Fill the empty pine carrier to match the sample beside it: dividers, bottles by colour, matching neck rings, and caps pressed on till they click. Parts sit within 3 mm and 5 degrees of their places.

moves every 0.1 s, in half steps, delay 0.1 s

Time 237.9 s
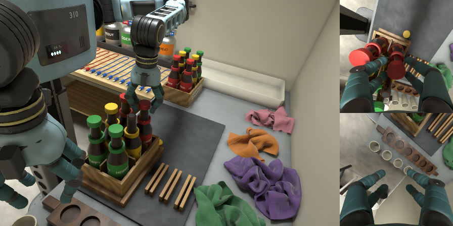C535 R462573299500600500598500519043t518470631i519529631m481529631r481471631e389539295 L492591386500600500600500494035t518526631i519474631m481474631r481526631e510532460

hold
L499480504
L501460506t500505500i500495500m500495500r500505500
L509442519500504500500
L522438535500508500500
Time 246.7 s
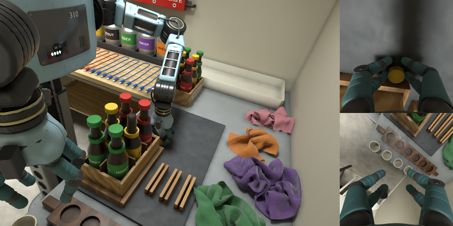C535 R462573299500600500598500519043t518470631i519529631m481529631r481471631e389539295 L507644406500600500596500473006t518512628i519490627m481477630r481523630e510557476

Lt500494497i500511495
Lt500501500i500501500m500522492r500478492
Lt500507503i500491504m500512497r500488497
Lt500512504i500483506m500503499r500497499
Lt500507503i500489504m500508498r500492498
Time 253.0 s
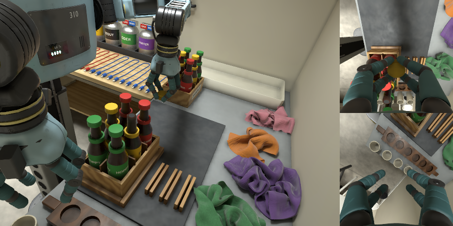C535 R462573299500600500598500519043t518470631i519529631m481529631r481471631e389539295 L502583392500600500590500457004t521508629i519488630m481489629r481513630e510530468

L419462402500498500500
L417480400
L419492402498498500500
L434508422
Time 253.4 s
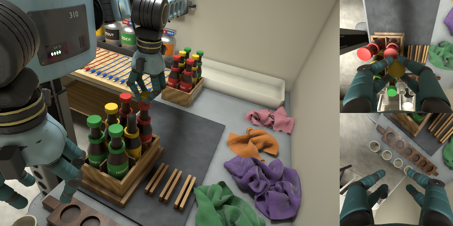C535 R462573299500600500598500519043t518470631i519529631m481529631r481471631e389539295 L490578376500600501591500458004t521508629i519488630m481488629r481513630e507526451

L455520447
L475520474
L488514490
Lt497492496i500516493m500514493r500484492
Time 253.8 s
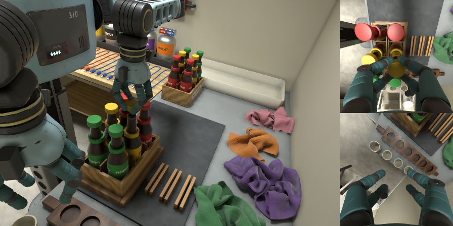C535 R462573299500600500598500519043t518470631i519529631m481529631r481471631e389539295 L485581369500600500591500458005t521509629i519488630m481488629r481513630e504527443

Lm500514494r500484493
hold
Li500515493
L499500504
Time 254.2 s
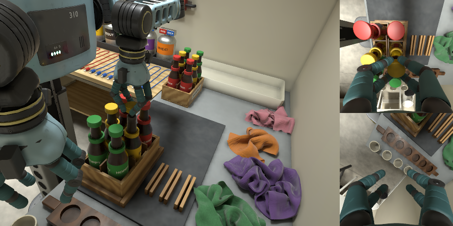C535 R462573299500600500598500519043t518470631i519529631m481529631r481471631e389539295 L484581369500600500591500458006t521509629i519487630m481487630r481513630e504528443

L499506506
L501514508
L501522508
L499528506
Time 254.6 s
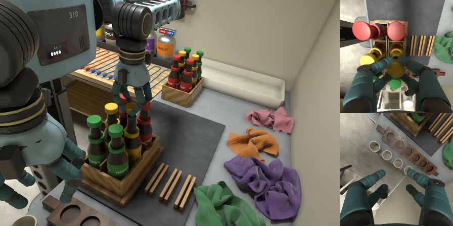C535 R462573299500600500598500519043t518470631i519529631m481529631r481471631e389539295 L485583369500600500591500458006t521509629i519487630m481487630r481513630e505528444

L499530504
L499526504
L499522504
L499518504
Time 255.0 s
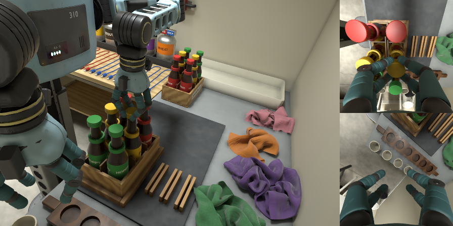C535 R462573299500600500598500519043t518470631i519529631m481529631r481471631e389539295 L485587370500600500591500458006t521509629i519487630m481487630r481513630e505530444

hold
L500508502
hold
hold
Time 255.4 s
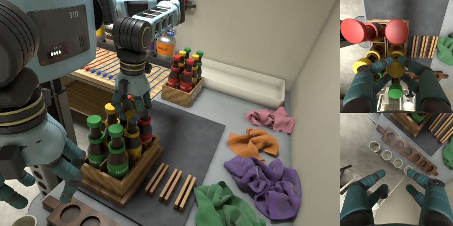C535 R462573299500600500598500519043t518470631i519529631m481529631r481471631e389539295 L485589370500600500591500458006t521509629i519487630m481487630r481513630e505531444

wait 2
L499504504
L499510504
L499514504
L501518504t498489495i500518492m500518491r500482492
L501518504t498488494i500520490m500521490r500480490
